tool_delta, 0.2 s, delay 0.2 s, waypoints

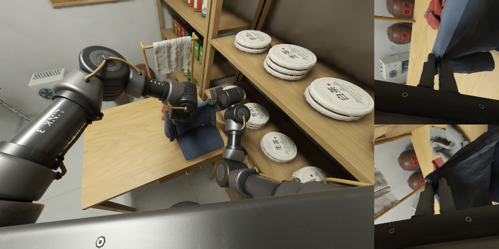R 128 545 553, -26 73 63, 27 69 -67, 9. L -79 546 476, -25 73 64, 28 68 -67, 8. Base. Head -6 54. Camera 1626, 0 81 58, 100 0 0

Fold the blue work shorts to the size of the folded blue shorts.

R483483461496508508496 L487477467496507509497 B500500500 E500498
